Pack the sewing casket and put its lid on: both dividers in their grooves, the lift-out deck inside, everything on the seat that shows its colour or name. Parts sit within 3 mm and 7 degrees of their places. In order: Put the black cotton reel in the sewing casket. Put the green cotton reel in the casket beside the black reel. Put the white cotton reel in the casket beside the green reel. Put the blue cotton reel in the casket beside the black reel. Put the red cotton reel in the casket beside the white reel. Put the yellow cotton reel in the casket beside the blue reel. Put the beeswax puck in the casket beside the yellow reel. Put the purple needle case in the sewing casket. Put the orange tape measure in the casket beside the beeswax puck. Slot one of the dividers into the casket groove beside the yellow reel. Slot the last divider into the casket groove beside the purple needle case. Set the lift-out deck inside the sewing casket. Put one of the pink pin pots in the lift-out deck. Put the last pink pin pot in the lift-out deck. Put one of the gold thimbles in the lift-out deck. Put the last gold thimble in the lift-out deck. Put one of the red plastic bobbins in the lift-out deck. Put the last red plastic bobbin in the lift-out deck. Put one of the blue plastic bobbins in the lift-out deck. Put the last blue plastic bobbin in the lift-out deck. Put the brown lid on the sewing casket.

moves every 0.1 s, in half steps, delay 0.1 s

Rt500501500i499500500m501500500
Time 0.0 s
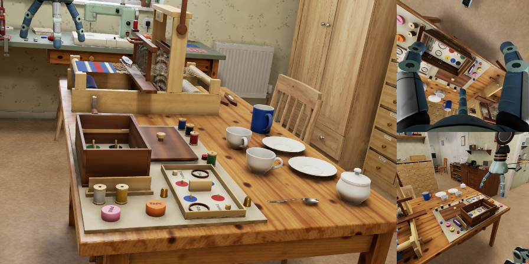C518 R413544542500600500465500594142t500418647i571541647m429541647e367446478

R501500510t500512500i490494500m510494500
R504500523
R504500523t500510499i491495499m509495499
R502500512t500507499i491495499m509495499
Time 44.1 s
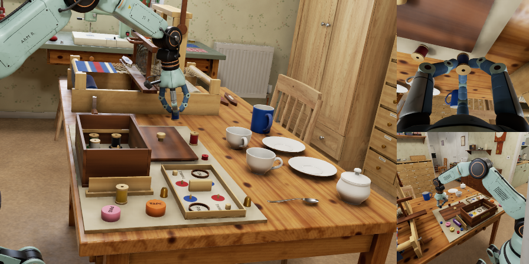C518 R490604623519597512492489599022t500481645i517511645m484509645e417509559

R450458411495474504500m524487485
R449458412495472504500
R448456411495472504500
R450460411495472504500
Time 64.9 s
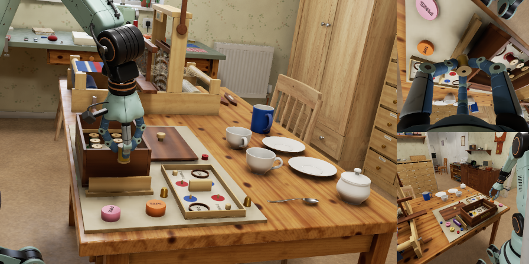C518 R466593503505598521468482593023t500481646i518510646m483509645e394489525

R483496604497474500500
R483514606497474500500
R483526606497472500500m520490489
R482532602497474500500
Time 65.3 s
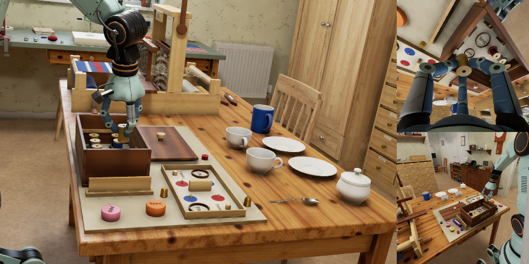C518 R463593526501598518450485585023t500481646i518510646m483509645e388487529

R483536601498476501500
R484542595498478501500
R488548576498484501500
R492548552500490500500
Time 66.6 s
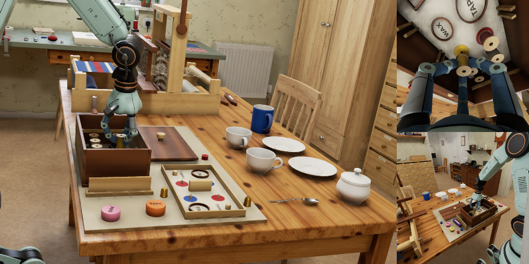C518 R458610552497599516433486573023t500481646i518510646m483509645e396490532

R503510500502496506500t500516492i479488487
R503512500501496504500
R500510500
R500510500
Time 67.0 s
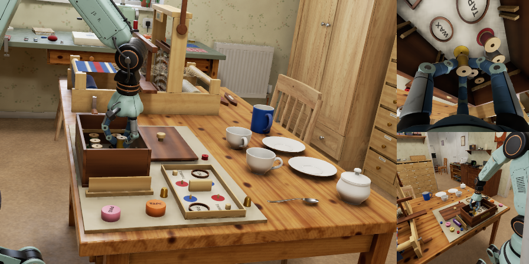C518 R458612553493598516432484571023t500481646i518510646m483509645e400491532

R500510500i478488487m521490489
R500512500
R500510500
R500510500
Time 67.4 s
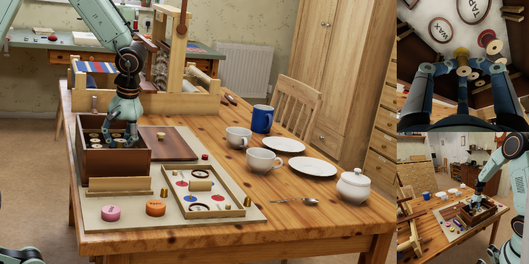C518 R458615552493598516432484571023t500481646i518510646m484509646e401492533

R500510500
R500510500
R500510500
R500510500i478489487m520491489
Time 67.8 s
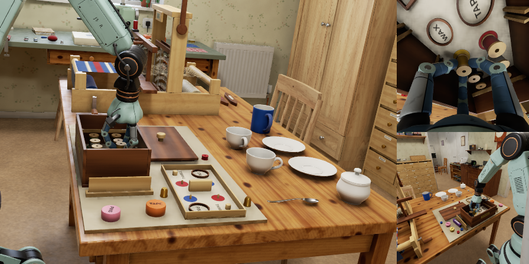C518 R458617552494598516432484571023t500481646i518510646m484509646e403492533

R500510500
hold
R500500500
hold
hold
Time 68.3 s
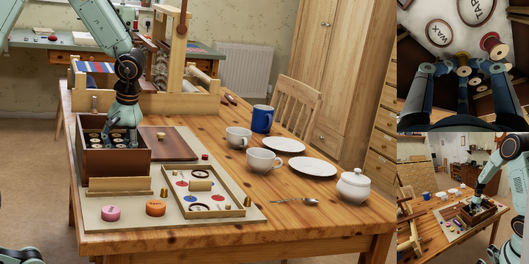C518 R458618552494598516432484571023t500481646i518510646m484510646e403493533

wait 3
Rt500515493i479489487m519490490
R500500500499500498500t500507497i489494495m510495496
R500500500500500497500t500499500i500500501m500500501
R500500500502500496500t500498500i502501500m498501500
R499502498502500496500t500496500i503502500m497502500
Rt500494500i505503499m494504499
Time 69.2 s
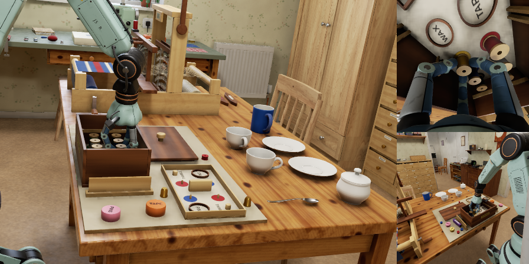C518 R458618552496598517432485571027t500479646i520511646m482511646e402492533

Rt500494500i505503500m494504500
Ri503502500
Rm498501501
Rt500499501
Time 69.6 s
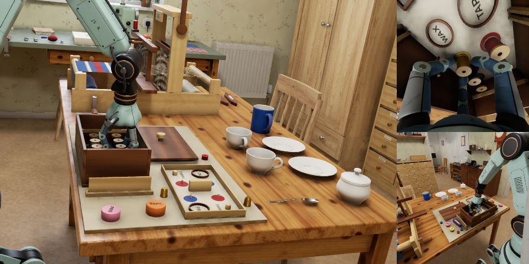C518 R458618552496598517432485571040t500472646i524514646m476514647e402492533

hold
R500498500
R500494500
R500486500
R500474500
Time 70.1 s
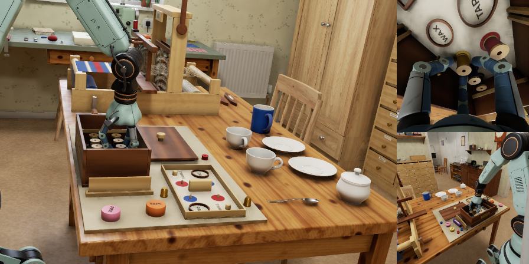C518 R458617552496598517432485571040t500472647i524514646m476514647e401492533

R498460501
R495442507
R490428519t500498500i502501501m498501500
R478430542496498498500
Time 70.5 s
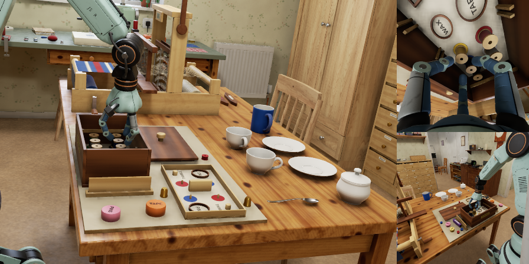C518 R457605554497598517432485571041t500471647i525514646m475514647e392489531

R466442565495498497500
R457460582492498496500i501501500
R453478590490498495500
R451492594490498495500
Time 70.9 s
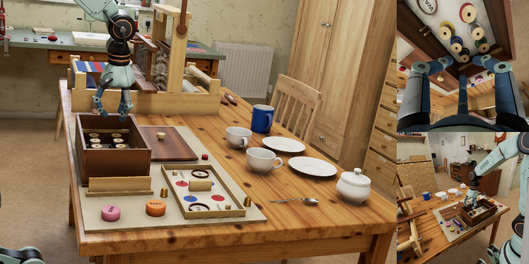C518 R449595570500599510430493571044t500470647i526515647m474515647e384486530

R451502594489498496500
R451508594488498495500
R451514594489498493500
R453520593490498495500
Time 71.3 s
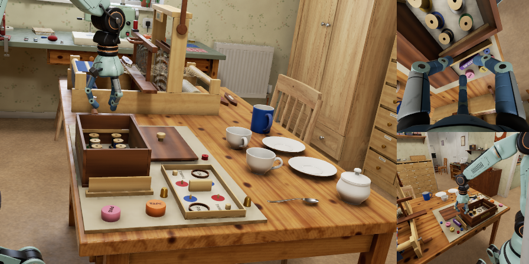C518 R439597591505600501429503570044t500470647i526515647m474515647e388488534

R453530587490498498500
R457546582492498496500
R462558572495498497500
R473562552496498498500
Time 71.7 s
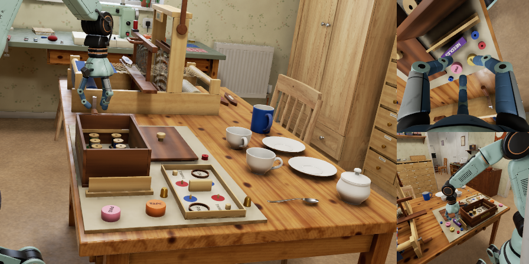C518 R429606608508599494428510568044t500470647i526515647m474515647e394493548

R485558529
R493546514
R497530503
R500518500
